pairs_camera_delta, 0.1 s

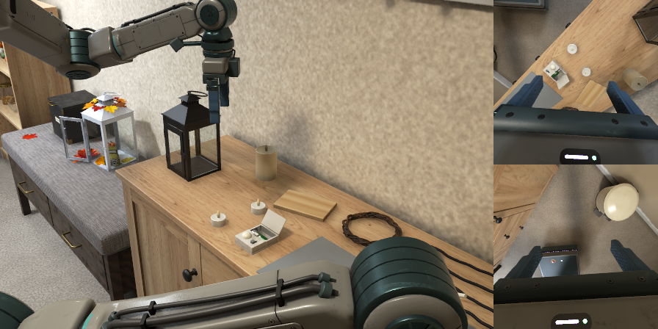R 112 282 444, 1 90 44, -10 44 -89, 110. L -59 -123 1109, 1 90 43, 14 -42 90, 103. Camera 1472, -1 -90 -45

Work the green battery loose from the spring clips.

R: position x=+1 y=+0 z=+1 | L: position x=+40 y=+32 z=+27 rotation rx=-3.0 ry=+5.5 rz=+3.1 grip=-31
